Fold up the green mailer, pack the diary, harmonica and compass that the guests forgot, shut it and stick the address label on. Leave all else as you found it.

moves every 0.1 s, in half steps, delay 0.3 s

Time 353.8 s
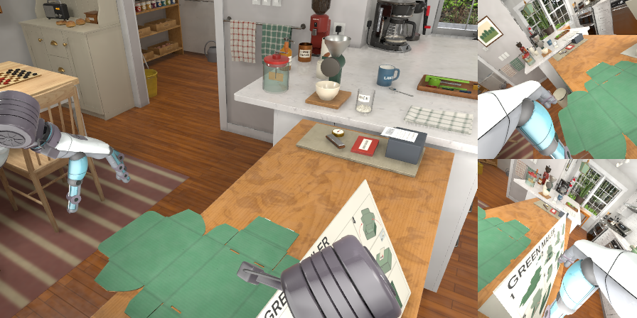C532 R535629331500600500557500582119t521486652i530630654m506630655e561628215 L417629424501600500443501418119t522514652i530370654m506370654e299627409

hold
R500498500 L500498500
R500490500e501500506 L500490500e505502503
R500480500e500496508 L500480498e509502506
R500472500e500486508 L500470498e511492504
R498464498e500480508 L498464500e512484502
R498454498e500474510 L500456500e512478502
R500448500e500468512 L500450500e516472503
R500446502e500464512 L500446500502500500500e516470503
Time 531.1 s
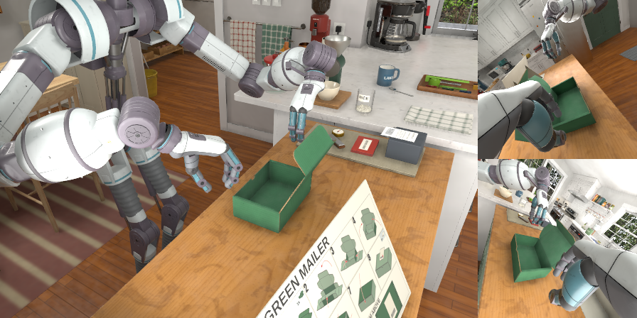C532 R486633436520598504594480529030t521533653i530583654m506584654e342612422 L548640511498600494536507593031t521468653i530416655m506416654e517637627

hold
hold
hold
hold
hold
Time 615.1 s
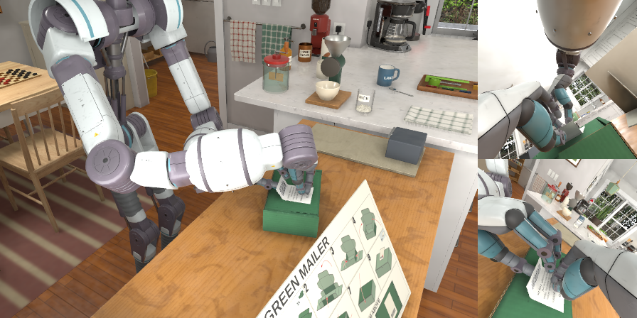C532 R545659465509599507538490592000t520553651i530564654m506561653e425625440 L529654468586547481454588510028t522468653i530419654m506419654e466672596

L505502495
hold
hold
L504500499
hold
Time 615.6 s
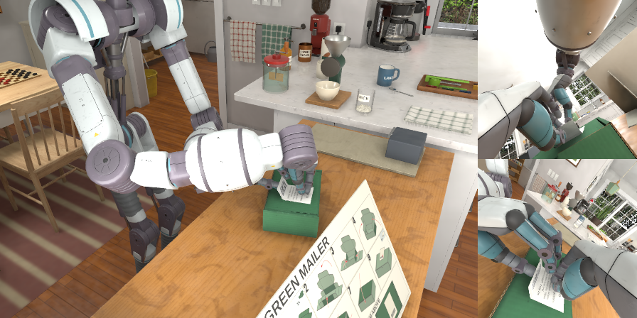C532 R545659465509599507538490592000t520553651i530564654m506561653e425626440 L530654467586547481454588510027t522466653i530419654m506419654e466672595

L500502498
L494502499
L490502500
L489504502
L494504501
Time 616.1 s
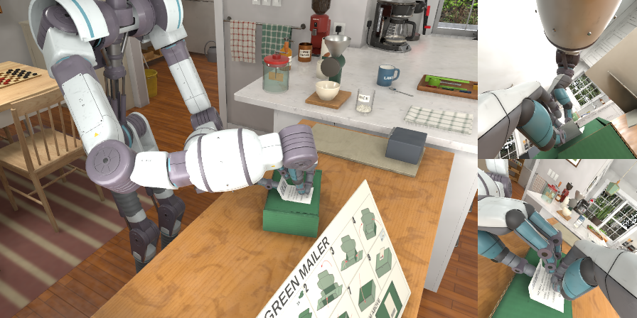C532 R545659465509599507538490592000t520553651i530564654m506561653e425626440 L529654467586547481454588510027t522466653i530419654m506419654e466672595

hold
hold
hold
L492502500
L479500504
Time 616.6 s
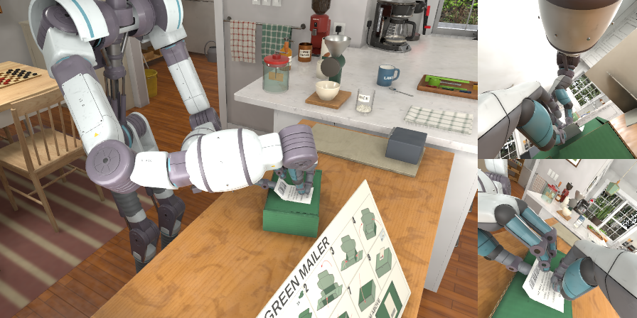C532 R545659465509599507538490592000t520553651i530564654m506561653e425626440 L527654468586547481454588510027t522466653i530419654m506419654e465673596

L468498508
L461492510e488506508
L451468510
L445442511
L443428511
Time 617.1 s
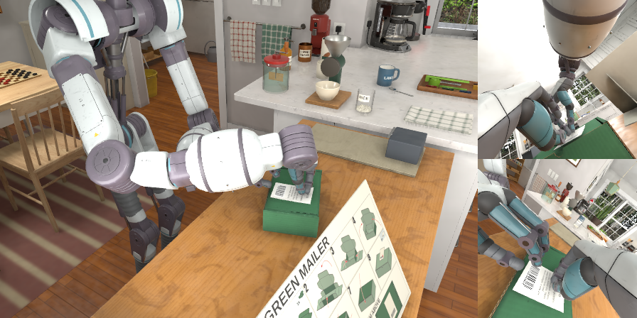C532 R545659465509599507538490592000t520553651i530564654m506561653e425626440 L521653470586547481454588510027t522466653i530419654m506419654e462674597

R500518498e496498497 L449430510e482502486
R496498499 L470458506e492500488
R487478501 L492488500
R466474507
R444486513
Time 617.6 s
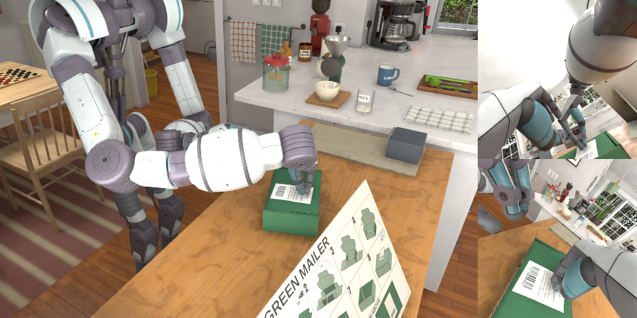C532 R545659465509599507538490592000t520553651i530564654m506561653e425625440 L506637473586547480454588510027t522466653i530419654m506419654e457675596

R442514513
R462524508 L498504500
R485530503
R498536502
R500526500t504519492i499485493m500496497
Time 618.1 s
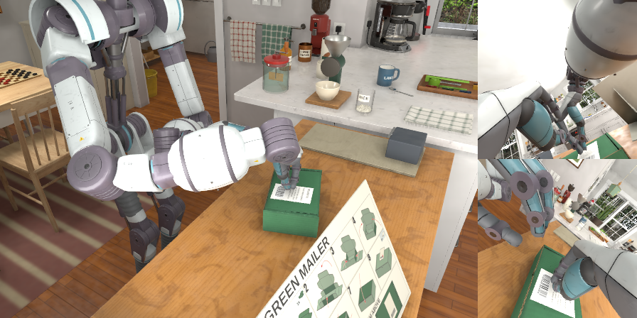C532 R534657467509599506538491592000t520553652i530564654m506561653e415627436 L506636473586547481454588510027t522466653i530419654m506419654e457675595

hold
R500522502t505525489i499481491m500493496
hold
hold
Rt507525489
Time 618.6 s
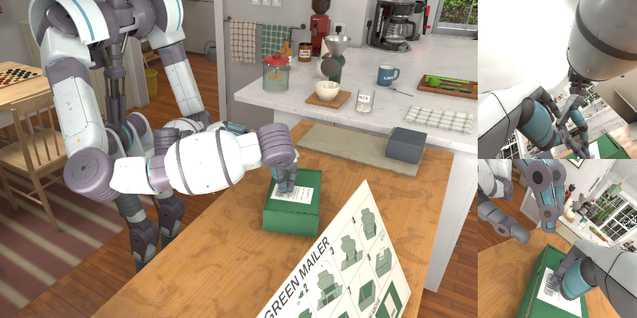C532 R533660467509599507538490592000t520554651i530564654m506561653e412628436 L506637473586547481454588510027t522466653i530419654m506419654e457675595

R502516498m501494497
R502488498t505513494i504489495m500502499
R502456492t504490500i504509500m500514501
R494428468t503475502i502518500m500524502
R481424443t502472503i501522501m500518502
R474436427t500481502i501517501m501515501
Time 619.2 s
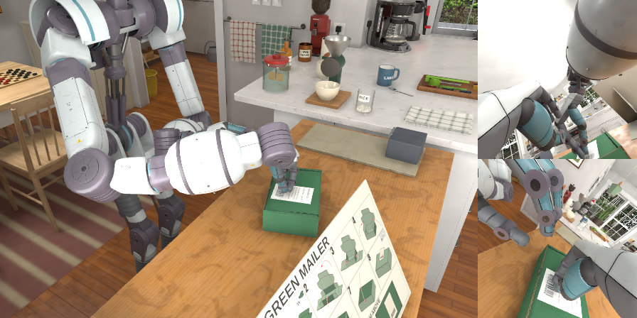C532 R533658467508599507538490592000t519554651i528565654m505563653e413628436 L506637473586547481454588510027t522466653i530419654m506419654e457675595

R476438419
R478438418t500498500e488454471
R478440418
R476440419
R477444426
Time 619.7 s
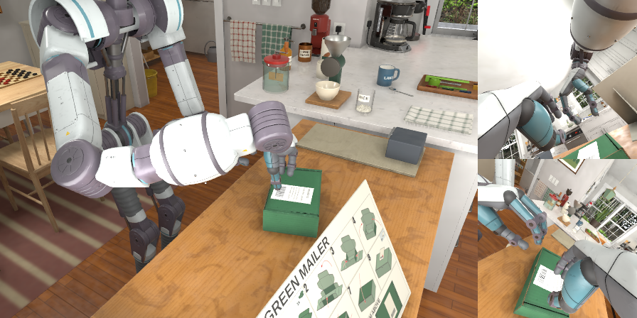C532 R527638450509599507538490592042t521526653i530589655m506589655e411619429 L506637473586547481454588510027t522466653i530419654m506419654e457675595

R485466454
R497490485
hold
R502502502
hold
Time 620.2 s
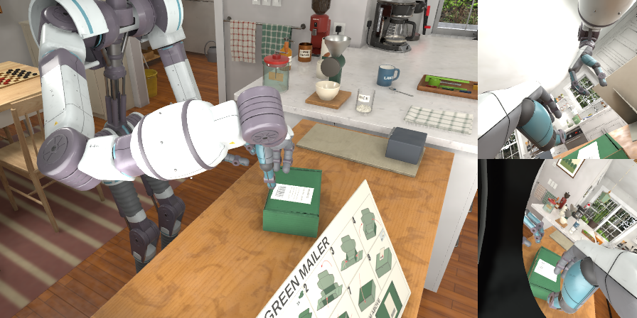C532 R522624433509599507538490592043t521526653i530589655m506590655e409609423 L506637473586547481454588510027t522466653i530419654m506419654e457675595

hold
hold
hold
hold
hold
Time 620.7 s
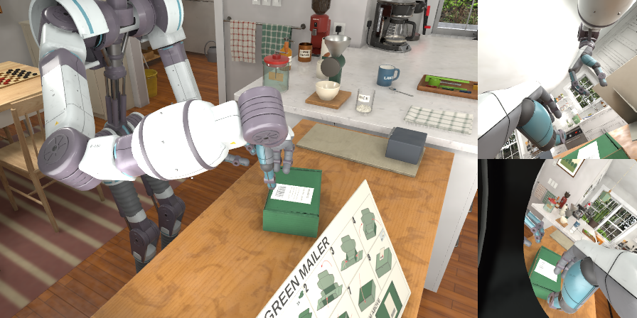C532 R522625433509599507538491592043t521526653i530589655m506590655e409609423 L506637473586547481454588510027t522466653i530419654m506419654e457675595

hold
hold
hold
hold
hold
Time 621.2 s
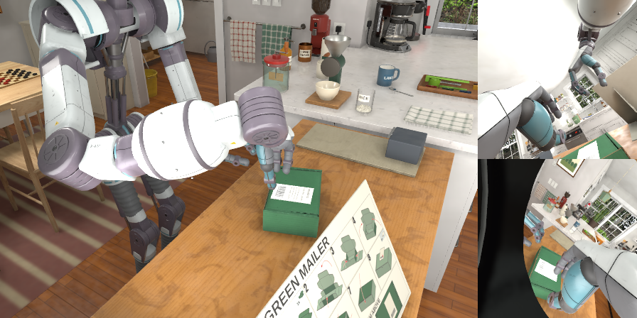C532 R522625433509599507538491592043t521526653i530589655m506590655e409609423 L506637473586547481454588510027t522466653i530419654m506419654e457675595

hold
hold
hold
hold
hold
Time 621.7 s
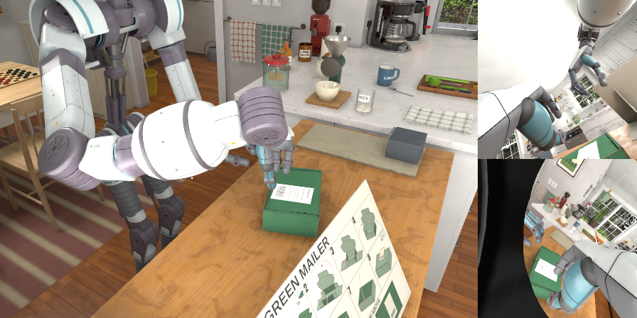C532 R522625433509599507538491592043t521526653i530589655m506590655e409609423 L506637473586547481454588510027t522466653i530419654m506419654e457675595

done
